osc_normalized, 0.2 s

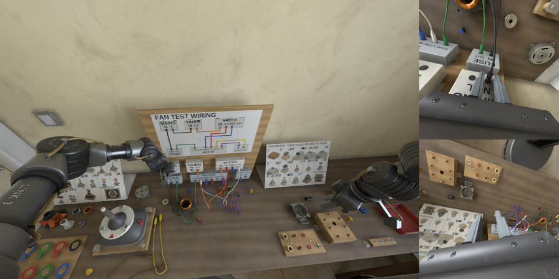R 325 -449 352, 17 11 -98, -48 88 1, 28. L 623 202 181, 33 0 -94, -1 100 -1, 22. Base. Camera 134 -6 864, 74 -6 -67, -7 -100 0

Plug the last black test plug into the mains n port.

[0.000, 0.000, 0.000, 0.000, 0.000, 0.000, 0.48, 0.000, 0.000, 0.000, 0.000, 0.000, 0.000, 0.48, 0.000, 0.000, 0.000]
